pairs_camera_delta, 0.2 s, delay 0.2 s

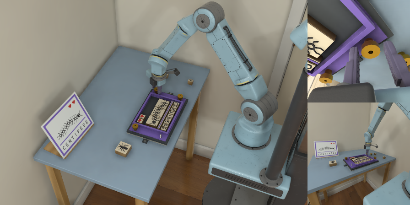R 24 -57 1842, 0 70 72, -59 -58 56, 35. Base. Camera 1331, 0 -70 -72

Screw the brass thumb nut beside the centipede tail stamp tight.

position x=+6 y=-9 z=+8 rotation rx=+0.1 ry=-34.6 rz=-35.8
